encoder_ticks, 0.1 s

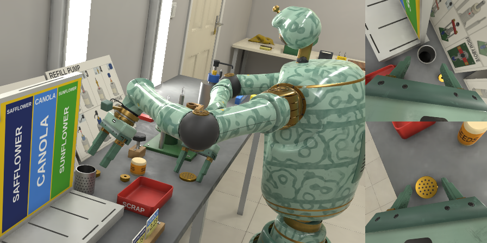R joints 91 -9 -101 98 -138 65 14, 348 223 16, 6 52 -85, 99 -11 0, 76. L joints 89 76 -78 112 -163 114 57, 511 489 104, 25 46 -85, 87 -50 -1, 76. Torso joints 210. Base. Camera -173 1468 639, 40 -86 -32, -88 -46 15
3083,1946,901,3165,476,2787,2208,76,3065,2916,1162,3328,192,3346,2701,76,210,0,0,2048

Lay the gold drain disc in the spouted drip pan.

3083,1946,901,3165,475,2787,2209,46,3065,2916,1162,3328,192,3345,2701,76,210,0,0,2048
